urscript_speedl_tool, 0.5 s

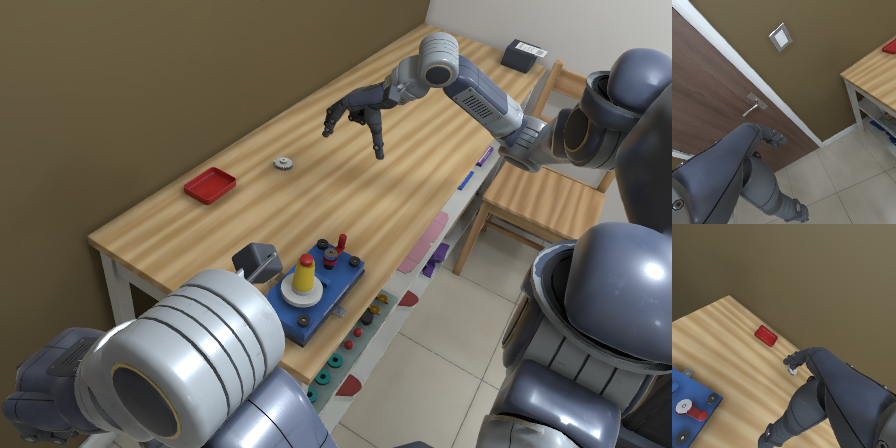R 118 554 865, 0 100 0, -85 0 52, 96, tips 15 -12 123, 23 106 124, 6 106 125, -10 40 66, -21 39 60. L -129 438 215, 0 100 0, 89 0 -46, 91, tips 15 7 124, 24 -97 126, 6 -101 125, -10 -41 67, -21 -39 60. Base. Camera 820, 10 66 74, 99 -15 0

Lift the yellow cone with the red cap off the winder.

speedl(in_tool([0.000, 0.000, 0.000, 0.00, 0.00, 0.00]), a=5) # right
rq_move(0) # right
set_thumb([0.000, 0.000, 0.000]) # right
set_index([0.000, 0.000, 0.000]) # right
set_middle([0.000, 0.000, 0.000]) # right
set_ring([0.000, 0.000, 0.000]) # right
set_little([0.000, 0.000, 0.000]) # right
speedl(in_tool([0.179, -0.019, 0.080, 0.00, 0.00, 0.23]), a=5) # left
rq_move(114) # left
set_thumb([0.000, -0.027, 0.001]) # left
set_index([0.000, 0.027, 0.000]) # left
set_middle([0.000, 0.029, 0.000]) # left
set_ring([0.000, 0.000, 0.000]) # left
set_little([0.000, 0.000, 0.000]) # left
set_base([0.000, 0.000, 0.000])
